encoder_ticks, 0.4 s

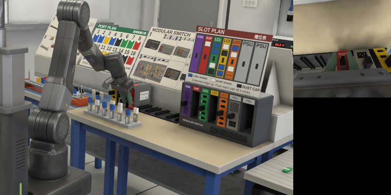R joints -12 31 91 -18 36 37, 627 19 47, 43 -9 -90, 21 98 0, 28. Torso joints 286. Base. Camera -1108 -1046 574, 85 47 -24, 50 -86 7
1907,2397,3083,1838,2454,2474,28,286,0,0,2048

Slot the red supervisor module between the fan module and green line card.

1914,2423,3070,1836,2439,2472,28,286,0,0,2048
